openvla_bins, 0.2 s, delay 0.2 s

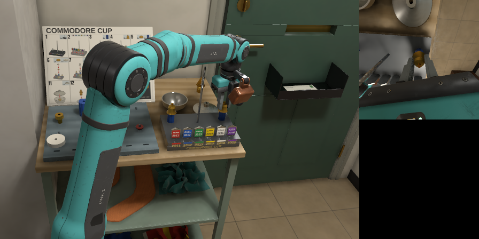R 162 -54 1360, -8 82 57, 88 -21 43, 26. Camera 1590, 8 -82 -57

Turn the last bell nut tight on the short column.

128 128 128 121 192 172 46
